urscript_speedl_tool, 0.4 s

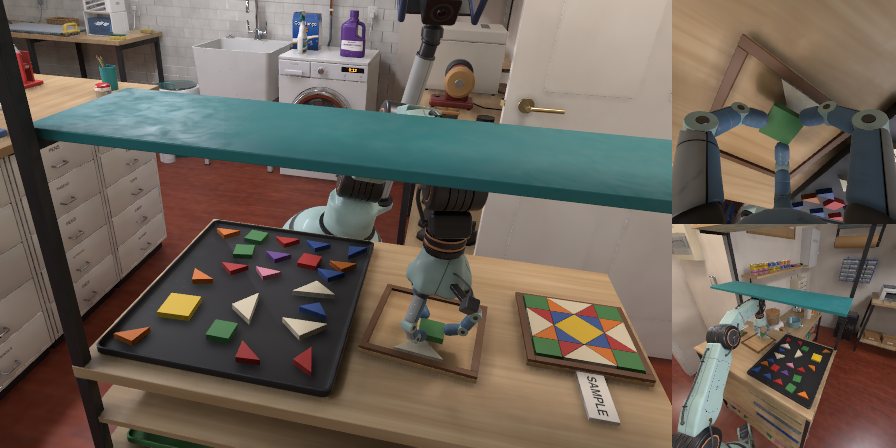R 169 508 617, 0 100 1, -97 0 25, 40, tips 0 -28 132, 25 12 133, -26 12 132. Base. Camera 547, 2 47 88, 100 -4 0

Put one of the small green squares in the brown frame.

speedl(in_tool([0.037, -0.101, 0.016, 0.00, 0.02, 0.17]), a=5)
rq_move(210)
set_thumb([0.000, 0.000, 0.000])
set_index([0.000, 0.000, 0.000])
set_middle([0.000, 0.000, 0.000])
set_base([0.000, 0.000, 0.000])
